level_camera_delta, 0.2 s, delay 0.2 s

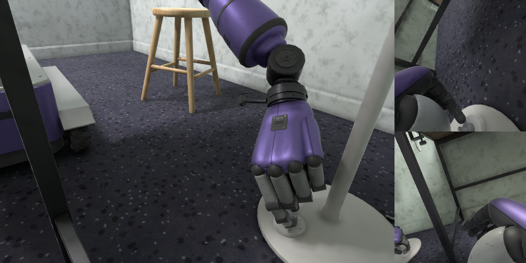R -461 163 402, 78 56 27, 40 -13 -91, 168, tips 26 -18 216, 37 182 218, 7 183 219, -22 184 213, -49 181 180. L 223 416 413, 35 91 -23, 51 2 86, 13, tips 25 -55 217, 27 -111 219, 12 -78 110, -17 -74 98, -39 -73 89. Camera 484, 1 47 88, 100 -3 0

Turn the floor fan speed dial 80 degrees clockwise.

R500500500 L495476502500500500543t501531500i499472500m499502517r500504514l501503511
